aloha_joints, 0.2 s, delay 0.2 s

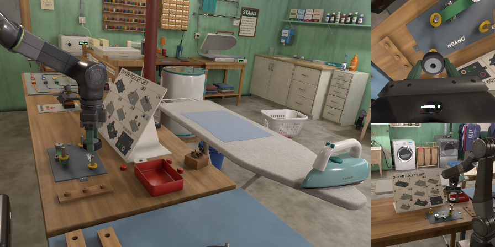R joints -18 15 103 0 61 41, 421 48 101, 0 0 -100, 39 92 0, 57. Torso joints 382. Base. Camera 236 -830 501, 49 81 -34, 87 -49 9
[-0.313, 0.267, 1.802, -0.001, 1.071, 0.718, 0.51, 0.382, 0.000, 0.000, 0.000]

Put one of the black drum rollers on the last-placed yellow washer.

[-0.313, 0.328, 1.854, -0.001, 0.961, 0.718, 0.43, 0.382, 0.000, 0.000, 0.000]
